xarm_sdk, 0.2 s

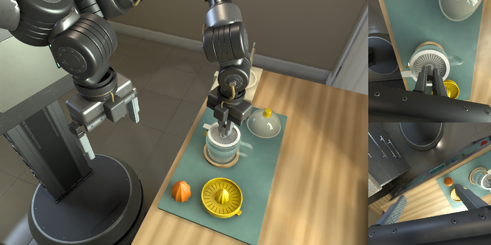R 457 -5 306, 0 0 -100, 0 100 0, 110. L 558 284 127, 0 -1 -100, 100 -5 0, 13. Base. Camera 803 -196 762, -42 51 -76, 77 63 0
right.set_servo_cartesian([457.1, -5.4, 306.4, 180.0, 0.0, 180.0])
right.set_gripper_position(850)
left.set_servo_cartesian([558.3, 283.8, 126.9, 179.9, 0.3, 87.4])
left.set_gripper_position(97)
base.move(0.0, 0.0, 0.0)

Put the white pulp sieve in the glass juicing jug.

right.set_servo_cartesian([457.0, -5.0, 306.3, 180.0, 0.0, 180.0])
left.set_servo_cartesian([558.1, 284.5, 107.6, 179.8, 0.3, 87.5])
left.set_gripper_position(0)
base.move(0.1, 0.0, 0.0)
